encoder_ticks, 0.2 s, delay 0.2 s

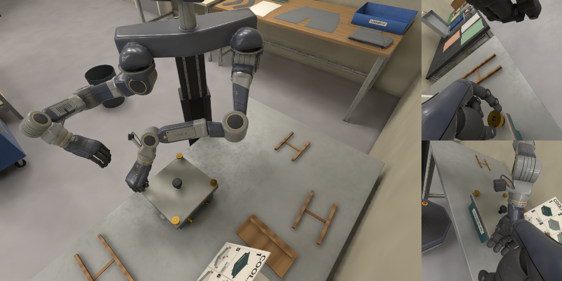R joints 107 70 -69 95 109 -109 -80, 267 -435 242, 0 -1 -100, 26 97 -1, 40, tips 15 19 124, 21 74 126, 4 74 125, -13 75 122, -28 76 109. L joints -29 72 -85 65 43 -61 52, 359 -310 131, 0 0 -100, -63 77 0, 6, tips 2 -31 125, 28 -59 126, 7 -44 69, -10 -42 62, -21 -41 56. Torso joints 674. Base. Camera 855 -88 916, -64 10 -76, 22 97 -5
3262,2844,1263,3130,3294,805,1139,40,15,19,124,21,74,126,4,74,125,-13,75,122,-28,76,109,1713,2864,1082,2789,2536,1352,2638,6,2,-31,125,28,-59,126,7,-44,69,-10,-42,62,-21,-41,56,674,0,0,2048

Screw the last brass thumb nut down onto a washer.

3262,2844,1263,3131,3294,805,1139,40,15,19,124,21,74,126,4,73,125,-13,75,122,-28,77,109,1713,2864,1082,2789,2536,1353,2638,9,-2,-28,125,31,-63,126,7,-44,70,-10,-41,61,-21,-41,57,674,0,0,2048
